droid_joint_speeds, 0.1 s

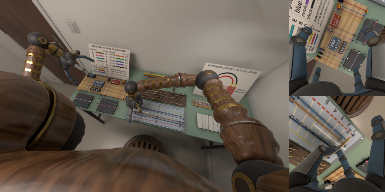R joints 3 71 -104 110 67 -84 23, 395 177 884, 0 -1 -100, 4 100 -1, 0, tips 0 -10 179, 132 0 168, 0 9 180, -134 0 167. L joints 95 59 -67 103 79 -104 70, 519 634 1062, 21 -27 -94, -37 -91 18, 195, tips 0 110 179, 110 0 179, 0 -110 179, -110 0 179. Torso joints 407. Base. Camera 100 23 1635, 48 12 -87, 25 -97 0

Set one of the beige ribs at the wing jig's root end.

[-0.08, 0.00, 0.02, -0.04, 0.01, -0.01, -0.10, 1.00, 0.000, 0.000, 0.000, 0.000, 0.000, 0.000, 0.000, 0.000, 0.000, 0.000, 0.000, 0.000, 0.00, 0.01, 0.01, 0.00, 0.01, 0.00, 0.01, 0.00, 0.000, 0.000, 0.000, 0.000, 0.000, 0.000, 0.000, 0.000, 0.000, 0.000, 0.000, 0.000, -0.006, 0.000, 0.000, 0.00]
